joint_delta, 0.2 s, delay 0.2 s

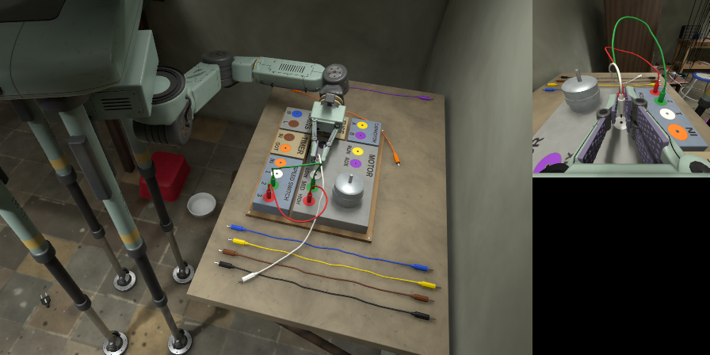R joints -75 75 85 108 28 81 79, 592 -51 103, -33 -92 -23, -94 34 -1, 11. Torso joints 604. Base. Camera 405 -749 845, 5 65 -76, 100 -8 0

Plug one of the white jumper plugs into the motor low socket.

R500501501499502502501489 B500500500
